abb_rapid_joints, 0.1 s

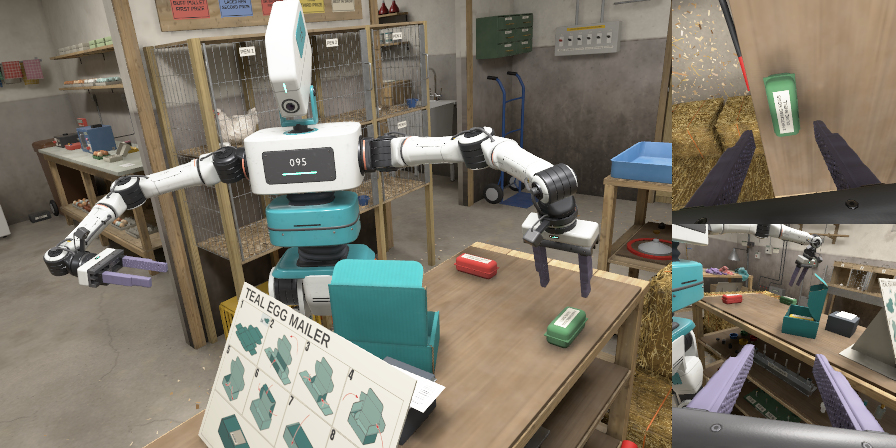R joints 63 75 -81 68 -12 94 -110, 420 -337 182, 0 98 -18, 100 0 0, 72. L joints 105 52 -118 39 -86 99 -51, 467 620 154, -27 19 -94, -58 -81 0, 72. Torso joints 403. Base. Camera 1435 332 671, -92 -18 -34, -15 98 -10
T_ROB_R: MoveAbsJ [62.8,74.8,-80.9,68.1,-12.0,93.6,-109.5], vmax, fine, tool0;
T_ROB_R: g_MoveTo 72.2;
T_ROB_L: MoveAbsJ [104.5,51.6,-118.5,39.1,-86.3,98.8,-51.4], vmax, fine, tool0;
T_ROB_L: g_MoveTo 71.6;
Set_torso [402.7];
Set_base [0.0,0.0,0.0];

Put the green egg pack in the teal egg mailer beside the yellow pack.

T_ROB_L: MoveAbsJ [104.3,52.1,-118.5,40.1,-86.5,98.2,-51.2], vmax, fine, tool0;
Set_base [-0.1,-0.1,0.0];
